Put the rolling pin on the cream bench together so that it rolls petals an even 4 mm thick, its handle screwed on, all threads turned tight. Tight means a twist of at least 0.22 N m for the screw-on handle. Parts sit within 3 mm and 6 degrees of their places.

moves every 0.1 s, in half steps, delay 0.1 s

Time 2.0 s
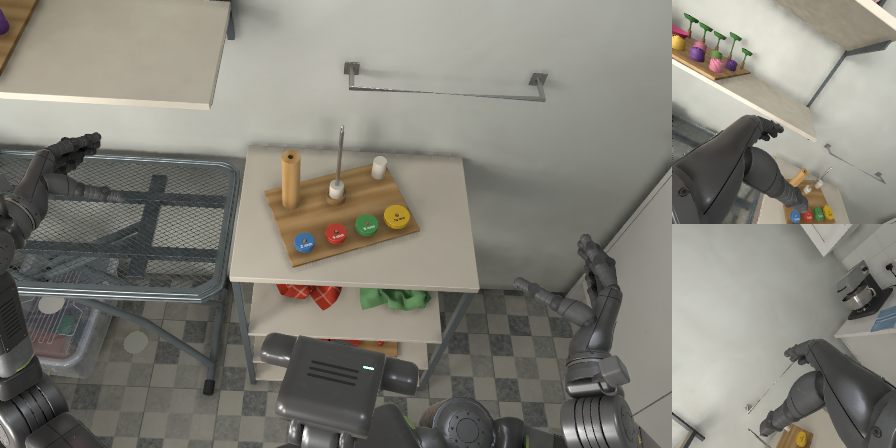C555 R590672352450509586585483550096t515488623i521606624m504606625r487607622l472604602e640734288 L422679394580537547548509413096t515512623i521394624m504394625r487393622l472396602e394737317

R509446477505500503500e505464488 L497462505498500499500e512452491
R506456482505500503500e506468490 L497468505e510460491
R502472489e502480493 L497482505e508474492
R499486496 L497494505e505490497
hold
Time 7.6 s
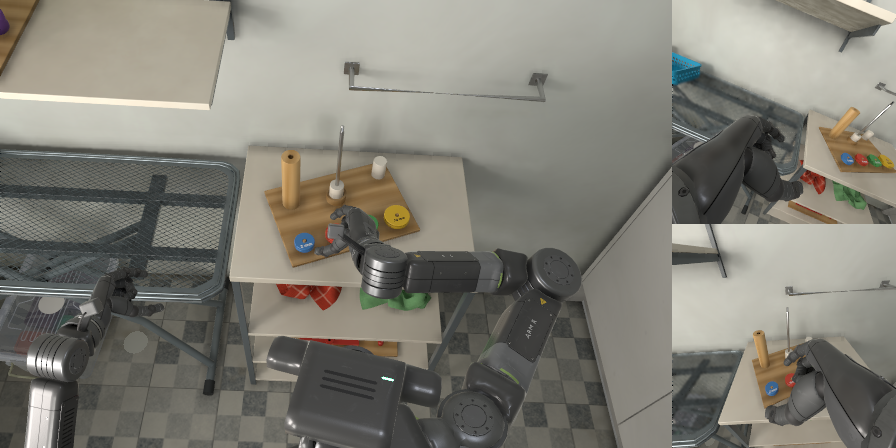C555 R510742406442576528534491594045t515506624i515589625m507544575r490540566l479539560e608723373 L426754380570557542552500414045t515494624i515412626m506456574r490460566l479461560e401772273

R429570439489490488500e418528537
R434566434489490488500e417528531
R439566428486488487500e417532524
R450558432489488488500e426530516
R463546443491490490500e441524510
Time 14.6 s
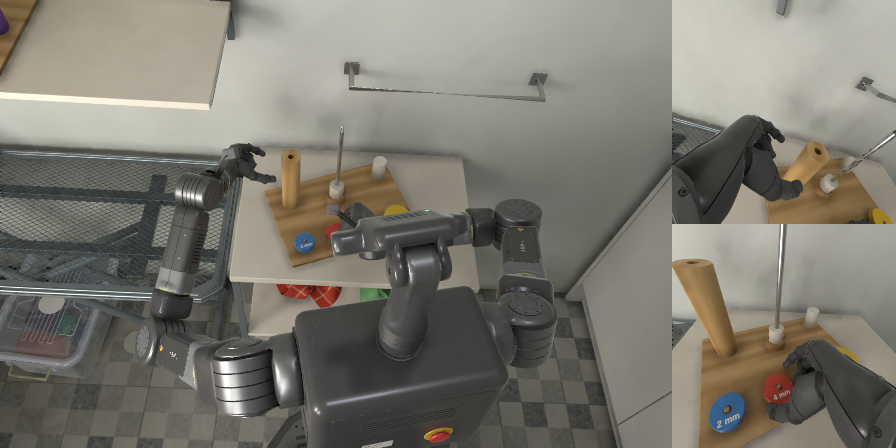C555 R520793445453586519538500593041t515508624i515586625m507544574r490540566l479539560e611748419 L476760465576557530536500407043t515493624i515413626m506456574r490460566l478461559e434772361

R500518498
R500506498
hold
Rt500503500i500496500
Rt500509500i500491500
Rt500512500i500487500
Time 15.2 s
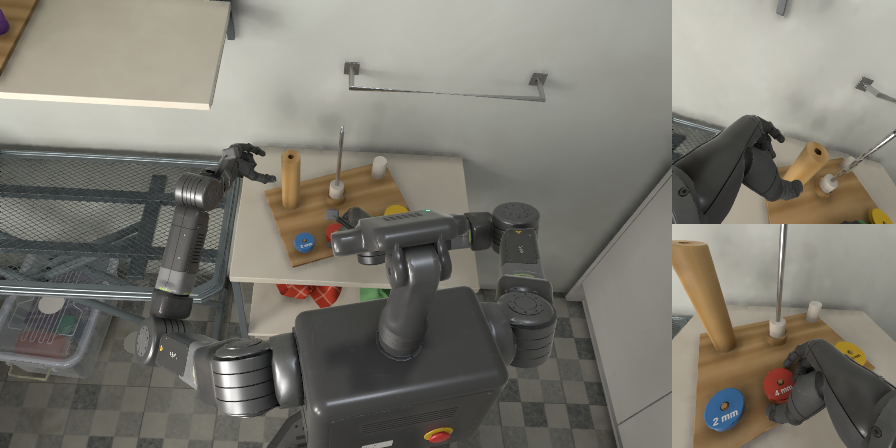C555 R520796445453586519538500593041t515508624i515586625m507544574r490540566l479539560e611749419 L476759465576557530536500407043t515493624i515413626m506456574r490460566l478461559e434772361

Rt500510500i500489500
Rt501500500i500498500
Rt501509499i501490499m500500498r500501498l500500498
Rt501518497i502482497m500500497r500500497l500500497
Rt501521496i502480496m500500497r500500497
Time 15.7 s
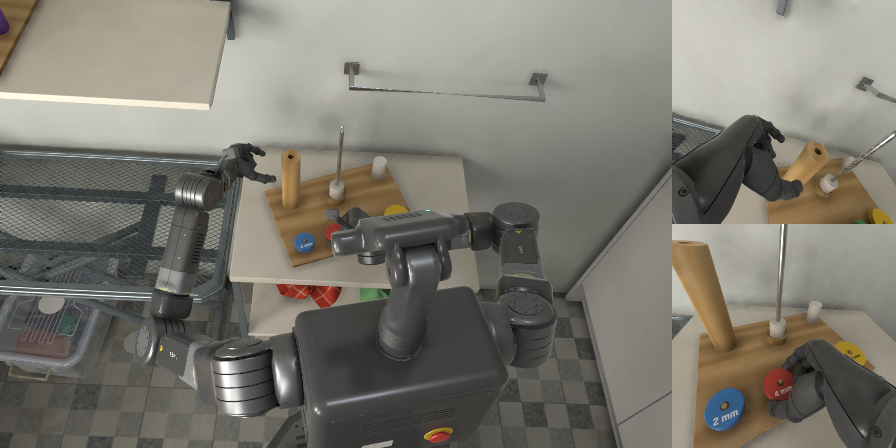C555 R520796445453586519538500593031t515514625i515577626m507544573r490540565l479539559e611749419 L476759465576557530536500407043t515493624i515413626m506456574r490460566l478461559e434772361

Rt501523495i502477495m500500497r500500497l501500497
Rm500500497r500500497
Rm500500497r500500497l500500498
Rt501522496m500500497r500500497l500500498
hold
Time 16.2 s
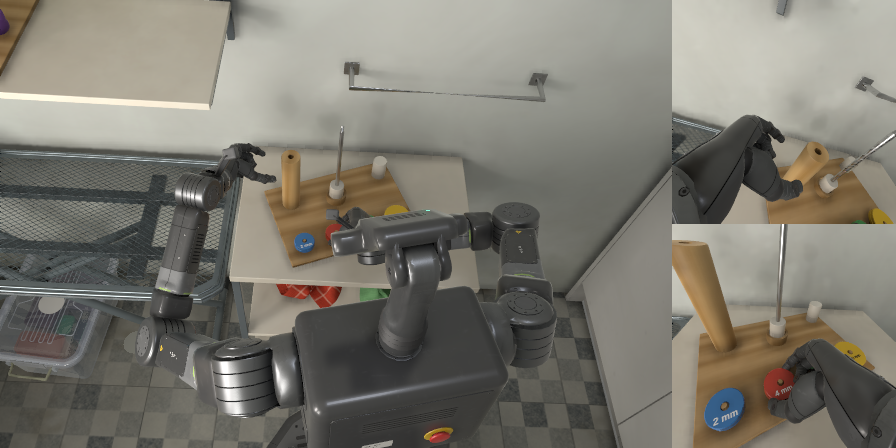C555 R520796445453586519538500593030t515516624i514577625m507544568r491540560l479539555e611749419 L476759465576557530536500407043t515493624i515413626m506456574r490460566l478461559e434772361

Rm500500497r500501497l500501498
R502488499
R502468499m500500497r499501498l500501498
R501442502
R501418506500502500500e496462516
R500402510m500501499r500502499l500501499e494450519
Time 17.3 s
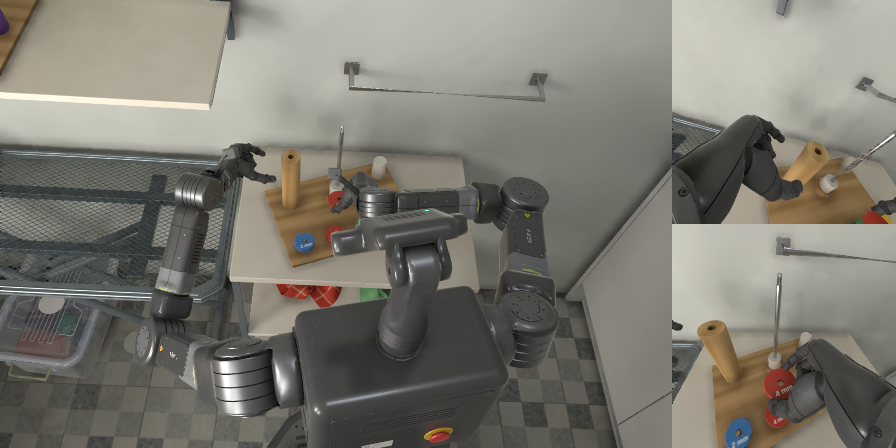C555 R520765450454586520540500592030t515516624i514577625m507545563r490543556l478542551e610734424 L476759465576557530536500407043t515493624i515413626m506456574r490460566l478461559e434772361

R502386525500504500500e483438512
R502386527500504500500e481438510
R501394539500506500500e484442507
R501408558502508500500
R502434572502510500500
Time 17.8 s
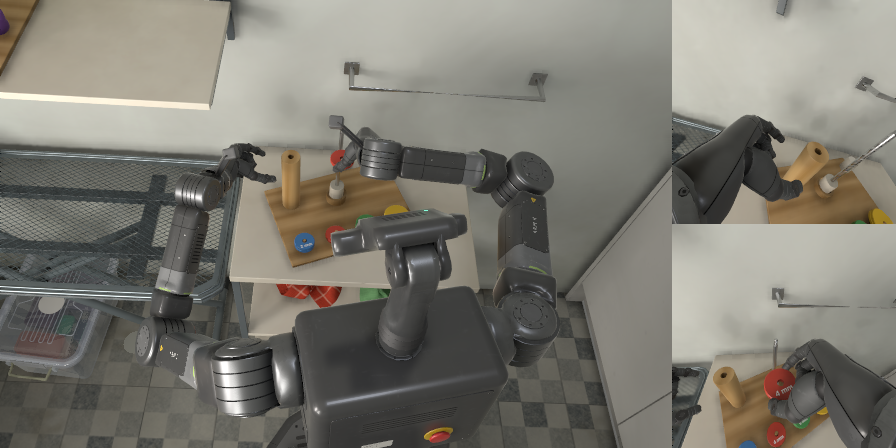C555 R520737457455587521544501590030t515516624i514577625m507545563r490543556l478542551e606719427 L476759465576557530536500407043t515493624i515413626m506456574r490460566l478461559e434772361

R502464570500508500500
R502490562500506500500
R502504552
R502508535t500522496i503476495
R502504517
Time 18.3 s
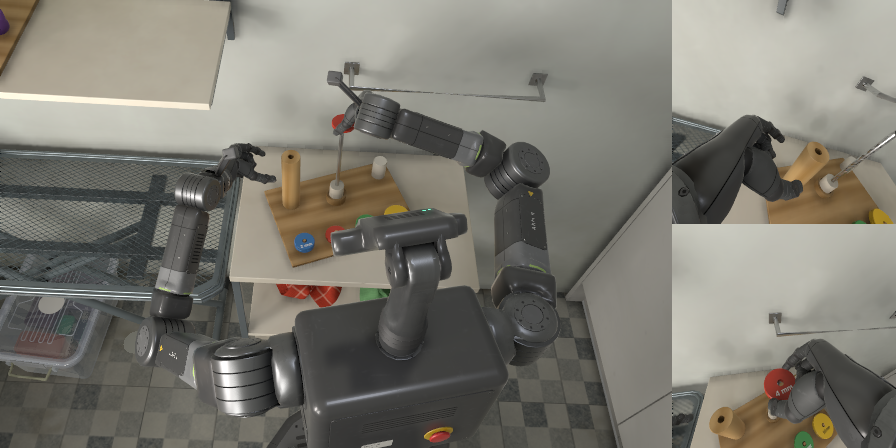C555 R520730475456587524549501587030t515516624i514577625m507545563r490543556l478542551e602715428 L476759465576557530536500407043t515493624i515413626m506456574r490460566l478461559e434772361

hold
hold
hold
R500510498 L519512506
R500520498 L538526513
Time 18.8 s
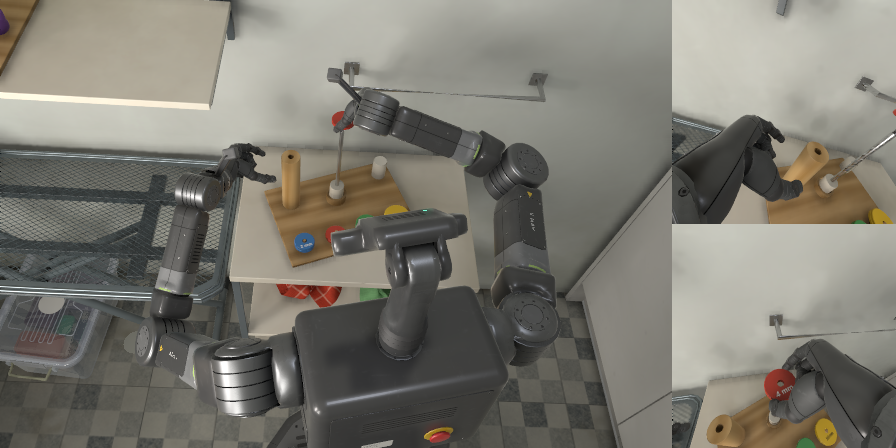C555 R520731476456587524549500587030t513515624i515577625m507545563r490543556l478542551e602715428 L477760466576557530537500407043t515493624i515413626m506456574r490460566l478461559e435772361

R500526498e506510499 L545532517
R502526499 L540526515t500497500i500501500
R502528499 L534522512t500496500i500503500
R500536498 L529518509i500504500
R500550498 L527516506t499500500i500499500
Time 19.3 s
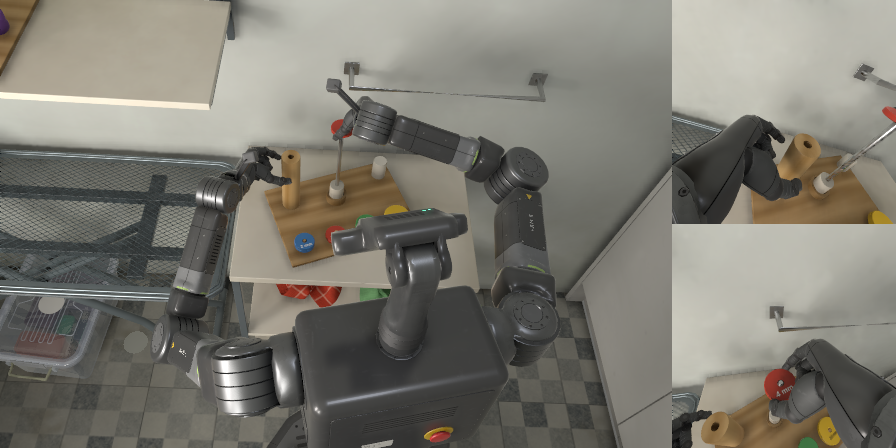C555 R520738477456587524549500587030t513515624i515576625m507545563r490543556l478542551e603719428 L486767469576557530536500407039t515490624i515416626m506456574r490460566l478461559e441776363

R500564498 L525514508t500495500i500504500m500500499r500500499
R502580499e510540494 L516508504t500499500i500501500m499500500r500500501
R502594499e510544492 L506502501t500494500i500507500m499500500r500500501
R503602497e508550492 Lt500490500i500511500m500500501
R501602496e504552491 Lt500490500i500511500m501500500
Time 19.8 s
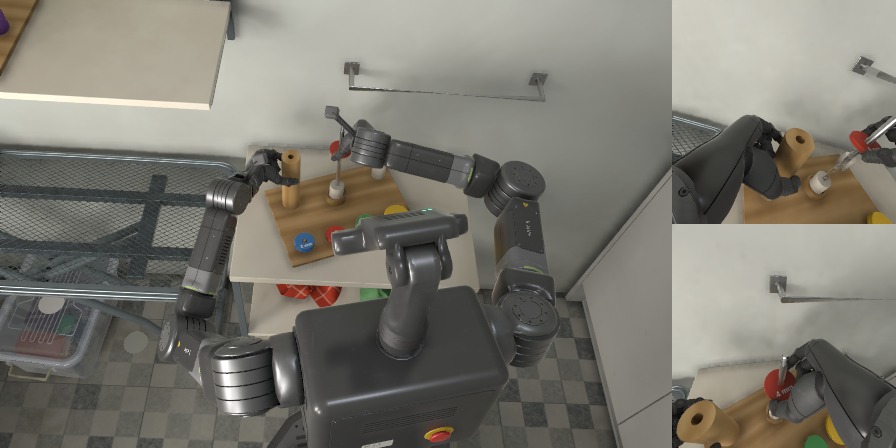C555 R520757477456587524549500587030t513515624i515576625m507545563r490543556l478542551e605727427 L489769471576557530536500407032t515485624i515420626m506456574r490460567l478461559e444776364

R500600498e503552488 Lt500490500i500508500
R500596498e501548488 Lt500496499i500507499r500500499
R501584496e498542489 Lt501488497i502515496m500500497r500500497l501500498
R500566498t503523496i503477495e498532491 Lt502480495i503523494
R500546498 Lt502479495i503521494m500500497r500500497l501499497
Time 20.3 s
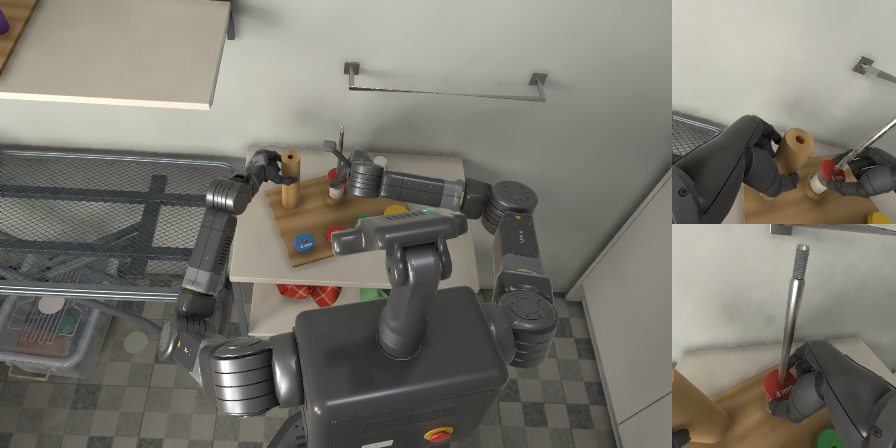C555 R520780476456587524549500587030t513515624i515576625m507545563r490543556l478542551e605739424 L489770471576557530536500407025t515482624i515427625m507456572r490460565l479461558e444777364

R500532498t502517498i502483497 Lt502477495i502521495m500500497r500500497
R502516498t500506499i500494499 Lm500500497r500500497l500500498
R502504498t499500500i499500500 Lm500500497r500500497l500500498
Rt500499500i500501500 Lt501484497i502515497m500500497r500500497l500500498
Rt499499500i500502500 Lm500500497l500499498
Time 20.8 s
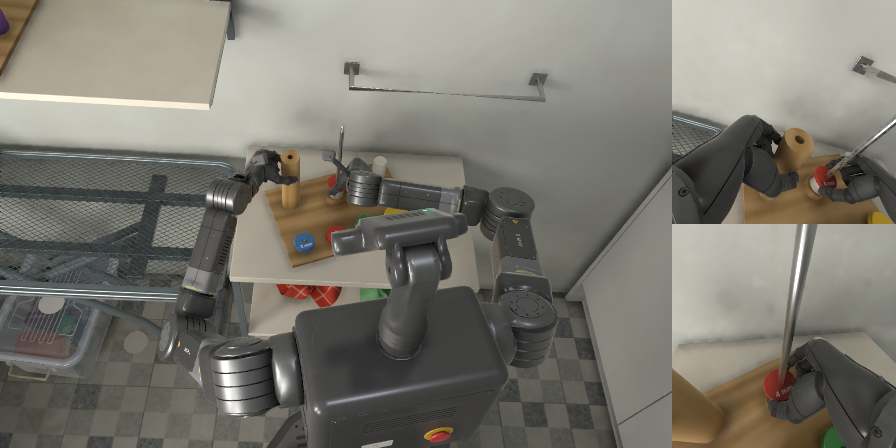C555 R520786476456586524549500587033t514513624i514578625m507545563r490543556l478542551e605742423 L489769471576557530536500407024t515481624i515427625m507456568r490460560l479460554e444777364

Rt499498500i500502500 Lm500500497r500499497l500499498
Rt500495500i500505500m500499502r500499501l500499501 Lm500500497l500499498
Rt501496500m500499506r500497503
Rt501499500m500498507r500498506l500499504 Lm500499498r499499499l500499499
Rt501501500m500499507
Rt501501500m500500505r500500503l501499506
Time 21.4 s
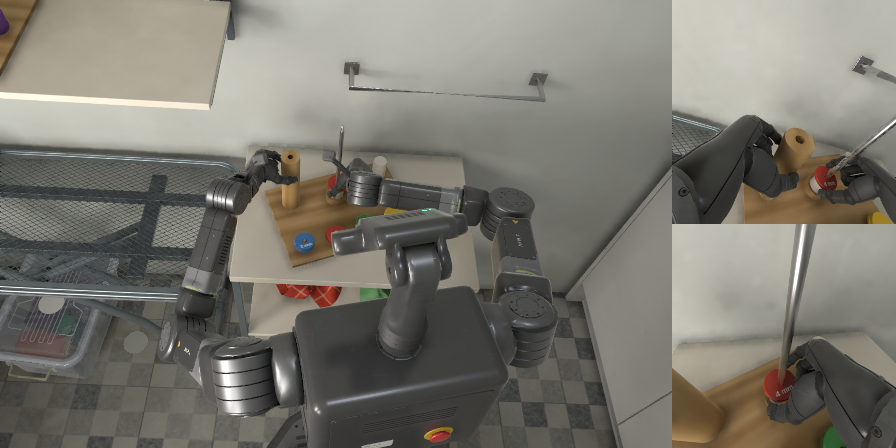C555 R520786476456587524549500587039t514509624i515583626m507543568r490540559l478540552e605743423 L489769471576557530536500407025t515481624i515427625m507456563r490459557l478459551e444777364

Rm500501504r500500502 Lr500498499
Rr500500502l501499504
Rr500500502l500500502
Rr500500502
Rr500500502
R505486495t500497500i500503500 L500488498
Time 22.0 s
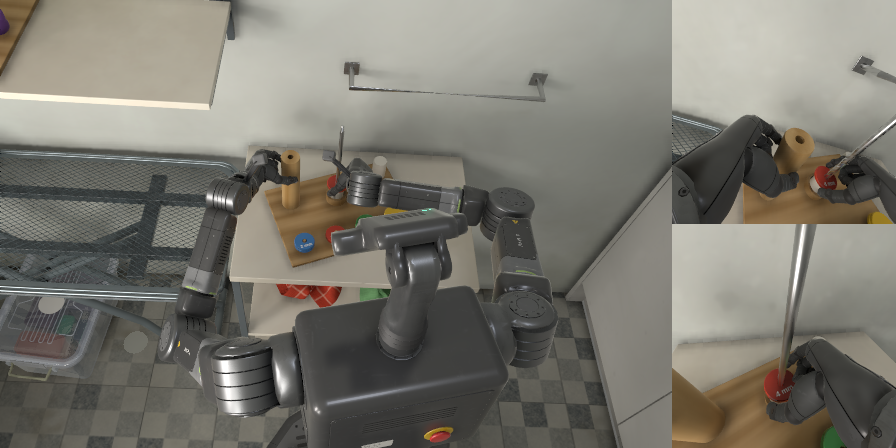C555 R520786476456587524549500587039t515510624i515584626m507544574r490540565l478539559e605743423 L489769471576557530536500407025t515481624i515427625m507455562r490457556l478458551e444777364

R517466490 L500470498
R524450475500496500500 L500450498
R527444455499488498500e541470499 L503442497
R519460435497478495500t500498500i500502500e542474495 L502442482t502482496i502518496
R504490421498470491500e534488494 L499446459500502500500t502480495i502520495
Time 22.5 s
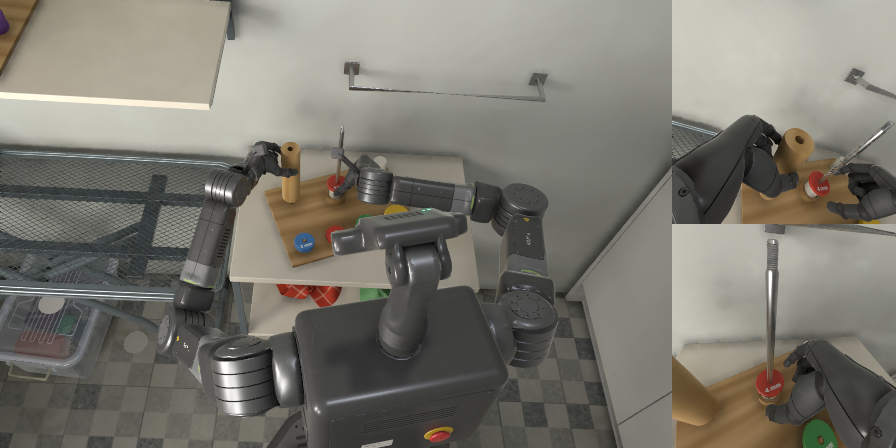C555 R524777468456587520542500591043t515507624i515587626m507544574r490540566l478539559e613738422 L489759470576557530537500407025t514481624i515427625m507455562r490457556l478458551e442774367

R489514413498464489500e522502493 L502448437500506500500t503477494i502522494
R484522410498462489500e516506493 L509446426500508500500t503478495
R486520419498466491500e513506495 L520430439500508500500
R491516434497472493500e509504496 L530410470500508500500
R493510457497482495500 L536394496500508500500
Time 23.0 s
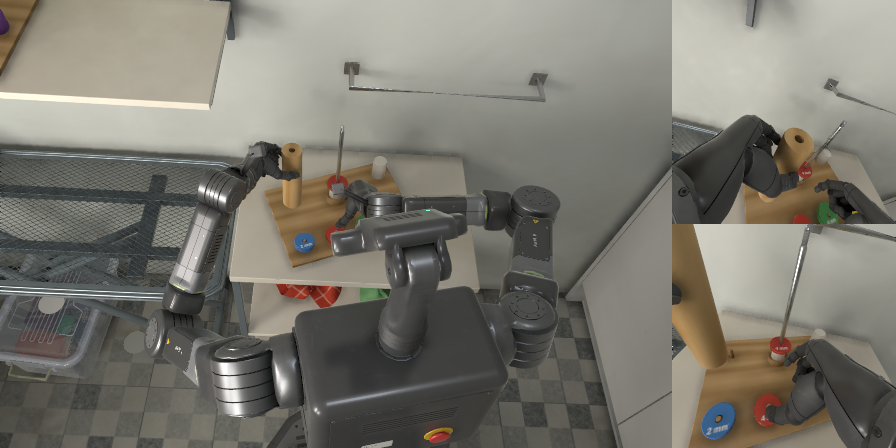C555 R522781449459591508517499599045t515506624i515588626m507544574r490540566l478539559e617738421 L492746456577557527532500405025t515481624i514427625m507455562r490457556l478458551e438772365

R499504479 L537388507500508500500
L537388509500506500500
L536388506500506500500
R500498498 L536388506500506500500
L537388510500508500500
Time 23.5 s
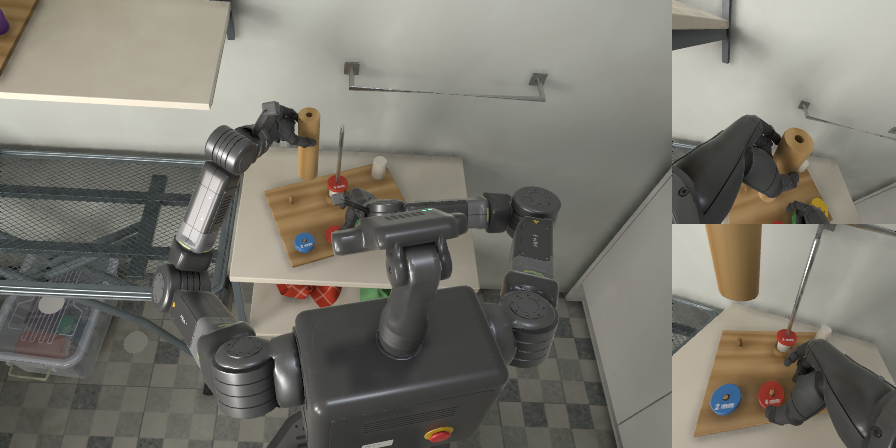C555 R521782445460591505512500599045t515506624i515588626m507544574r490540566l478539559e617739421 L501720458579558522527500404025t515481624i514427625m507455562r490457556l478458551e441757382

L532398530502508500500t501478495
R500498498500498500500 L528414556502508499500
L519440570500506498500
L511466568500506500500e524446528
L503486548e507464512
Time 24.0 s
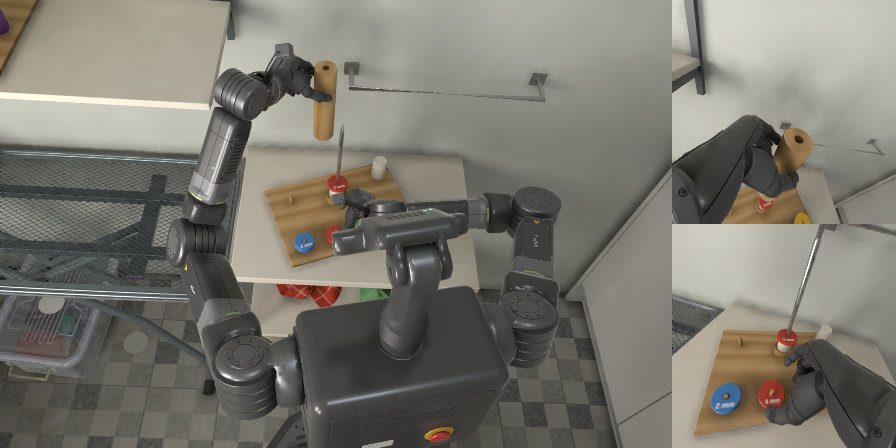C555 R521782445460591504511500599045t515506624i515588626m507544574r490540566l478539559e617739421 L507700469580557516520500402025t515481624i514427625m507455562r490457556l478458551e449738396

L499494522
hold
hold
hold
R496524499t500502500i500498500 L520502503
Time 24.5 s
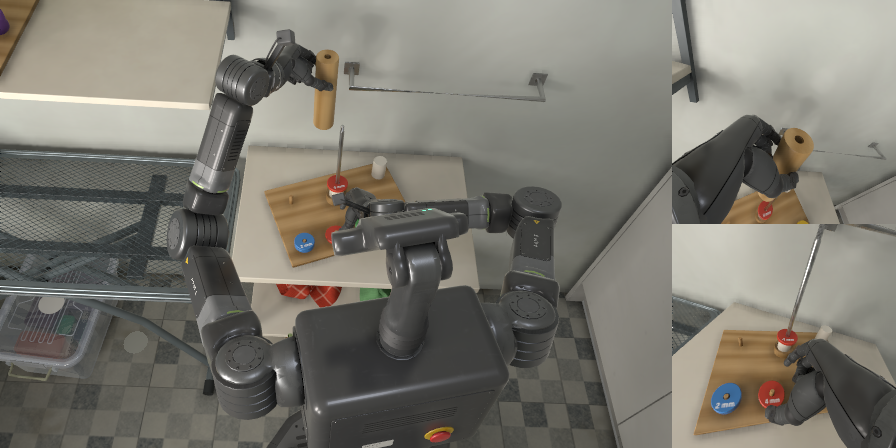C555 R521782445460591504511500599045t515506624i515588626m507544574r490540566l478539559e617739421 L508699474580557516519500402025t514481624i514427625m507455562r490457556l478458551e450733398

R492550498t501505500i501496500 L540506505e511496507
R492564498t500501500i500499500 L552508508502500500500e507490506
R496558499t500506500i500495500 L548508507e499486504
R497546497t500499500i500501500 L532510503e494492499
R498536498t500501500i500498500 L516516500e491500496
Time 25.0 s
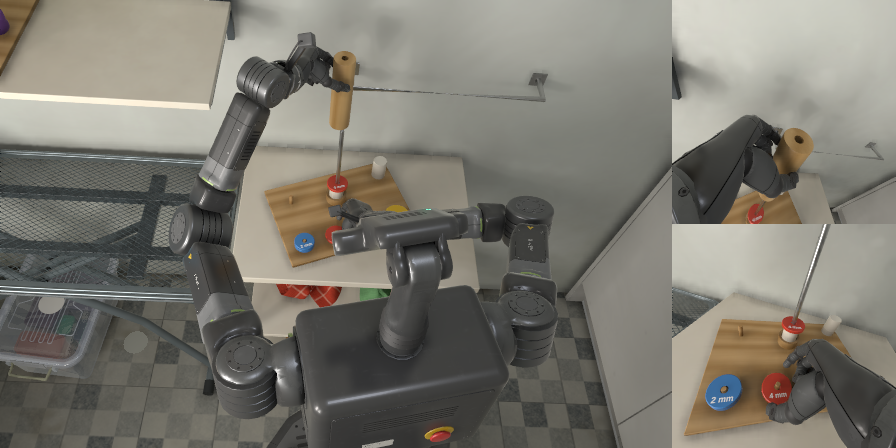C555 R520794445460591504511500599038t515510625i515584626m507544574r490540566l478539559e616744419 L517701476580558516519501402025t514481624i514427625m507455562r490457556l478458551e451731399

R498518498t500505500i500494500 L503520497e489510493
Rt500511500i500489500 L501526496e494518492
Rt500511500i500489500 L500530498
Rt500499500i500499500 L500534498
Rt500506499i501491499m500500499r500500499l500500499 L499550498
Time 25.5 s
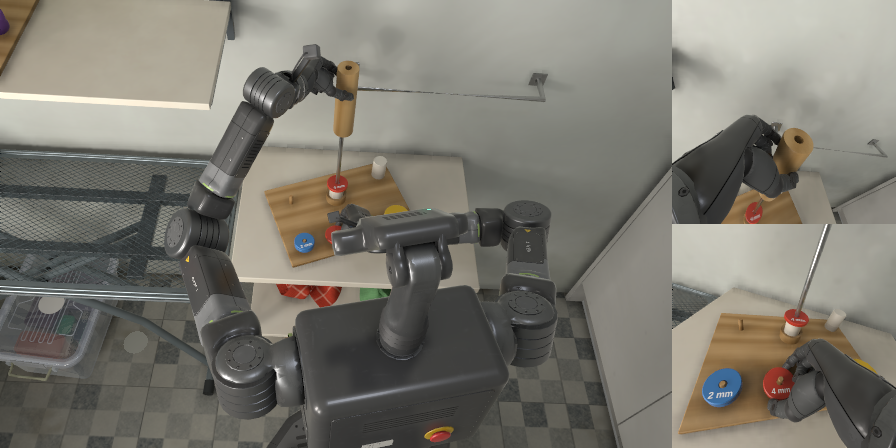C555 R520798445460591504511500599031t515515625i514578626m507544574r490540566l478539559e616747418 L519708476580557516519501402025t514481624i514427625m507455562r490457556l478458551e450734398

Rt501515497i502483496m500500497r500500497l501500497 L499564498
Rt502521496i503478495 L499578498
Rm500500497r500500497l501501497 L499588496
R500498498t501523495i502477495m500500497r500500497 L501594496t501478495
Rm500500497l500500498 L501596496
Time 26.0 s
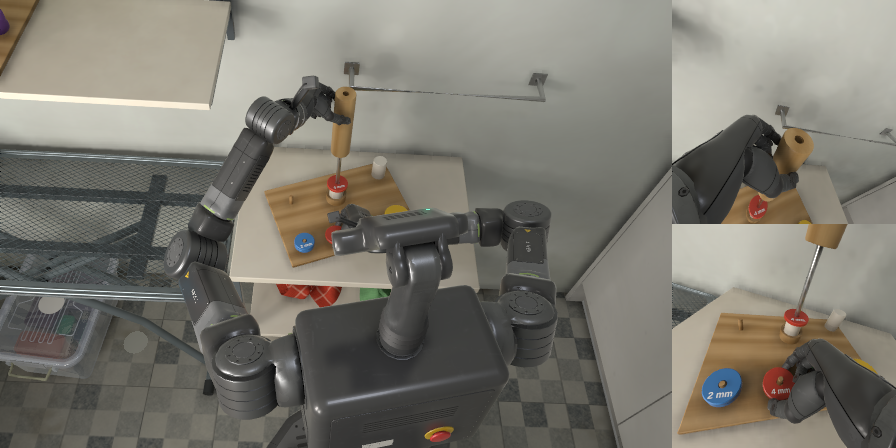C555 R520798445460591504511500599030t515515624i515577625m507544570r490540562l479540556e616747418 L518726476580557517520501402025t514481624i514427625m507455562r490457556l478458551e448746393

Rt501523496m500500497r500500497l500500498 L500594498
L499590498
Rm500500497r500501497l500501498 L499576498e496536474
L499556498
Rm500500497l500501498 L500538498
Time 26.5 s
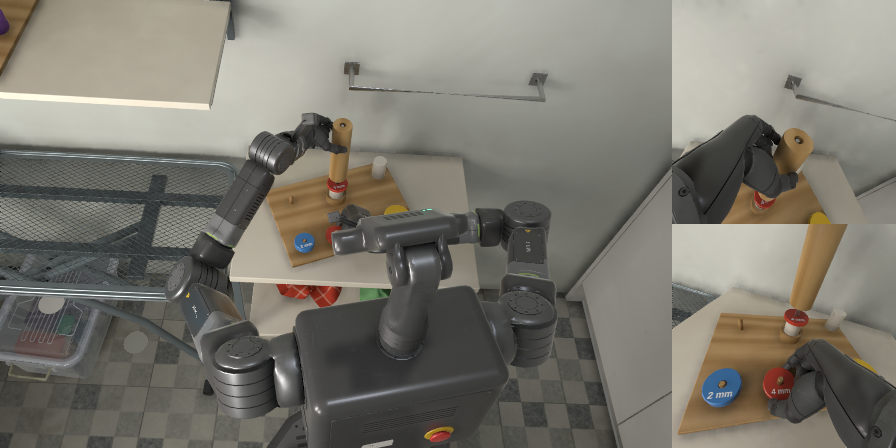C555 R520798445460591504511500599030t515515624i514577625m507544566r490541558l479541553e616747418 L518748476580557516519501402025t514481624i514427625m507455562r490457556l478458551e447759385

Ri504477495r499501499 L500528498t501483497i503517497
L501516496t500494499i501506499
Rm500501499r500501499 Lt500501500i500499500
Lt500501500
Lt500502500i500499500
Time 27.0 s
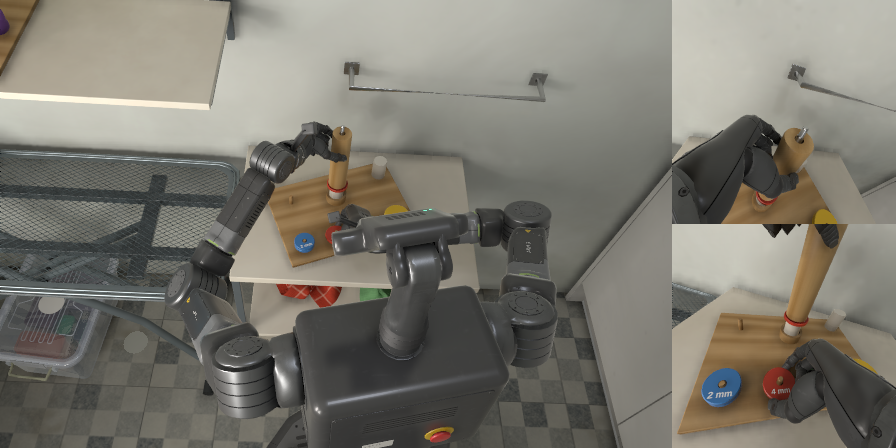C555 R520798445460591504511500599030t515515624i515577625m507545563r490542556l478541551e616747418 L518754476580557517519501402027t514482624i514425625m507455562r490457556l478458551e447762383

Rr499501499 Lt500502500i500498500
Lt500504500i500495500m500500502r500501501l500501501
Lt501503500m500501506r500500503l500500503
Li501498500m500502507r500501504l500501504
Lt501500500i501500500m500501507r500503504l501503504
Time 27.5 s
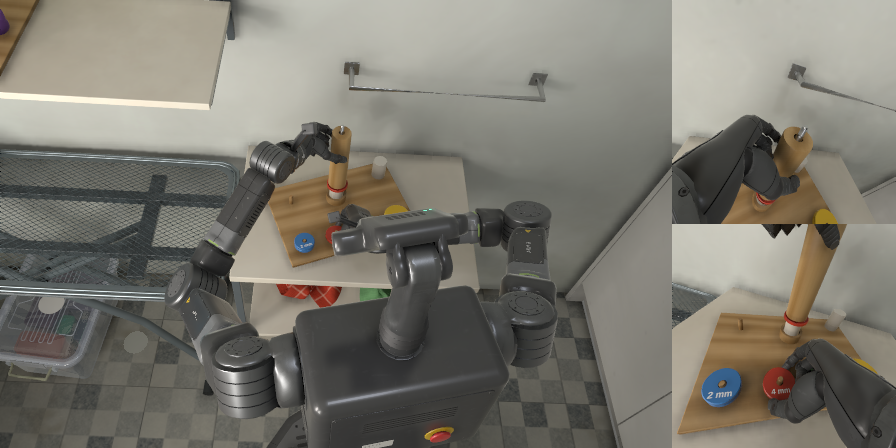C555 R520798445460591504511500599030t515515624i515577625m507545563r490543556l478541551e616747418 L518754476580557517520501402033t514486624i514420625m507456567r490457558l478459553e447762383

Lm500500506r500502505l501502505
Lr500500504
Lr500499503
Lr500500502l500500502
hold
Lr500501501
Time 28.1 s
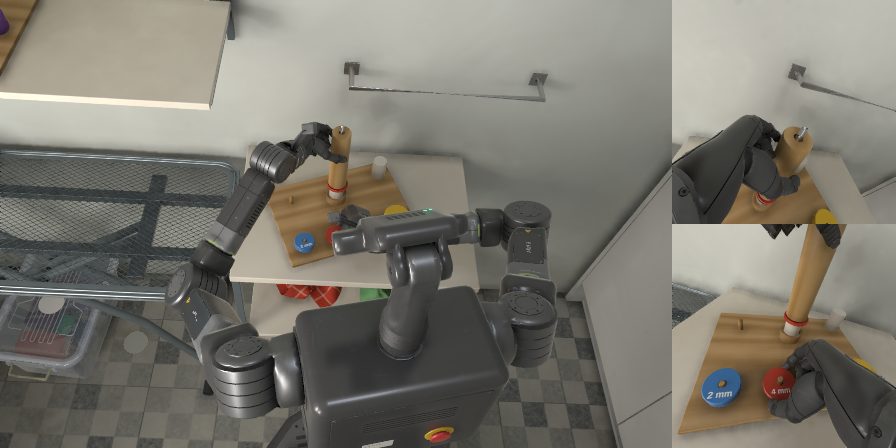C555 R520798445460591504511500599030t515515624i515577625m507545563r489543556l478541551e616747418 L518754476580557517520501402033t515486624i515420626m507457574r490459565l478461559e447762383

R500486498 L489490495t500503500i500497500
R500466498 L469476493r500500501
R500442498 L447478488t501500500i500501500
R500426498500502500500e501462515 L434502483500498498500t500499500i500502500
R506408499500506500500e502452517 L439544482500496498500t500498500
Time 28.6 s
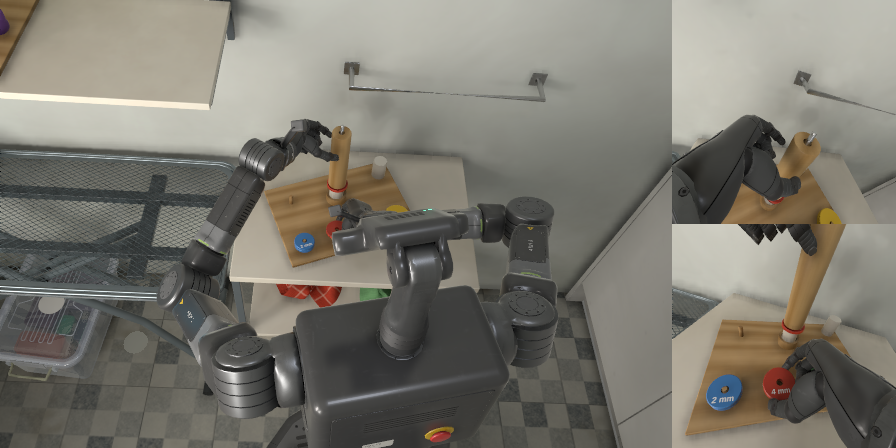C555 R520791445460591504511500599030t515515624i515577625m507545563r489543556l478541551e616745419 L511751475580557517520501402035t515487624i515419626m507457574r490460566l478461560e444760382

R516392502500514500500e502446517 L457584484501494496500t500499500
R524380503500518500500e503444515 L473610485501492496500
R528376502500520500500e501440515 L478622487499492496500
R527376506500520500500e497438514 L480608489499492498500
R524378512500520500500e491436512 L484588490500494498500
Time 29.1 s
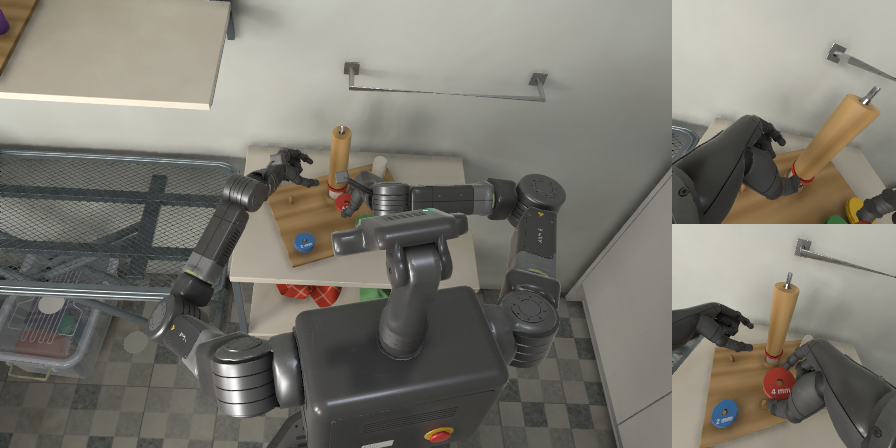C555 R526761447460591510525500597030t515515624i515577625m507545563r489543556l478541551e616728424 L501777472581555522526500403033t515486624i515420626m507457574r490460566l478461560e439772367

R513382525500520500500e480436514 L489556493
R498390543500518500500 L495526495500498500500
R483402564500518500500
R471416582500516500500
R466436585500512498500
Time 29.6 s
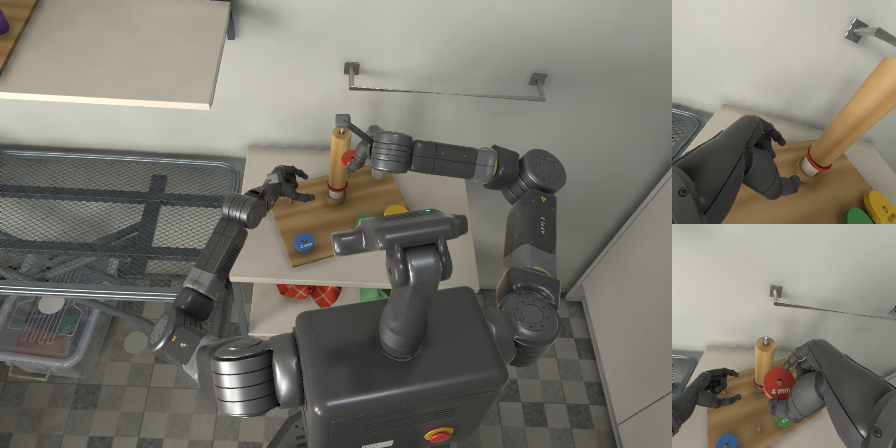C555 R525737457462591516539500592030t515515624i515577625m507545563r489543556l478541551e611717426 L500784471581554523528500404033t515486624i515420626m507457574r490460566l478461560e440774364

R472458578502510499500e451470507
R483480566502506500500e470482503
R493500558
R501510541 L502498499
hold
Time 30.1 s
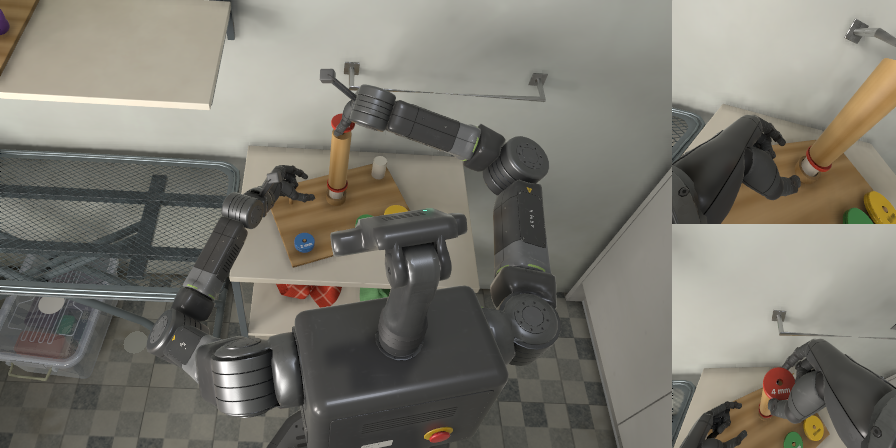C555 R520730475464591517544500590030t515515624i515577625m507545563r489543556l478541551e601710428 L500784471581554523528500404033t515486624i515420626m507457574r490460566l478461560e440774364

R502500502
hold
hold
R500508498
R499516498500500498500
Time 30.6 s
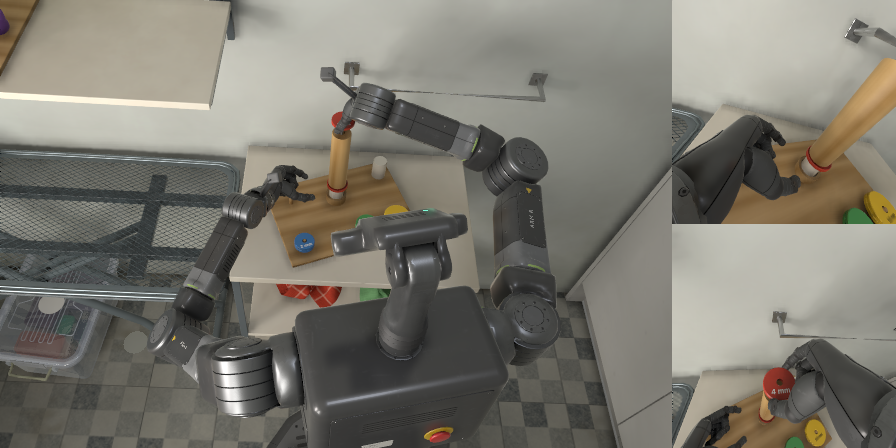C555 R520731476463591518544500590030t515515624i515577625m507545563r489543556l478541551e600711428 L500784471581554523528500404033t515486624i515420626m507457574r490460566l478461560e440774364

R499520498t502523495i502478495
R499516498
R500518498
R502518499
R502518499
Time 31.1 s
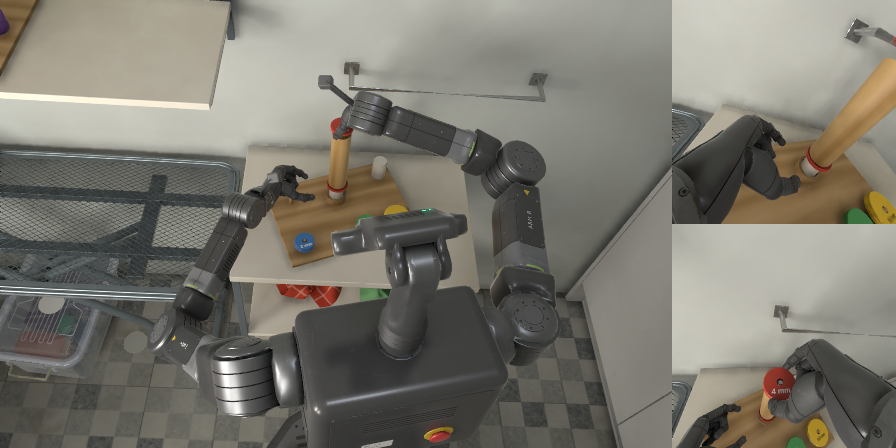C555 R520737476464592518544500590030t515516624i514577625m507545563r489543556l478541551e600714428 L500784471581554523528500404033t515486624i515420626m507457574r490460566l478461560e440774364

R500516498t501517497i502483497
R500510498t501506500i501494500
Rt500499500i500501500
Rt500499500i500501500
Rt500499500i500502500
